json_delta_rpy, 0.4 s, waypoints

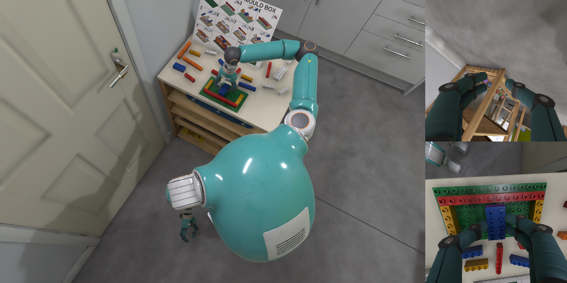R 501 -163 811, 7 4 -100, 85 52 9, 26, tips 0 -22 145, 12 22 146, -12 21 146. L 7 320 234, -68 31 -66, 1 -90 -43, 30, tips 0 24 146, 12 -23 147, -12 -23 147. Base. Camera -109 263 1828, 35 -21 -91, -48 -88 2

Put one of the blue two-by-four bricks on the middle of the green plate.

{"right": {"position": {"x": -1.2, "y": 1.9, "z": -14.4}, "grip": 0.09, "thumb": {"thumb_x": 0.0, "thumb_y": 16.1, "thumb_z": -6.0}, "index": {"index_x": 0.0, "index_y": -13.8, "index_z": -4.1}, "middle": {"middle_x": 0.0, "middle_y": -13.0, "middle_z": -4.0}}, "left": {"position": {"x": 0.0, "y": 0.1, "z": -0.1}, "thumb": {"thumb_x": 0.0, "thumb_y": 0.0, "thumb_z": -0.7}, "index": {"index_x": 0.0, "index_y": 0.1, "index_z": -0.4}, "middle": {"middle_x": 0.0, "middle_y": 0.1, "middle_z": -0.4}}}
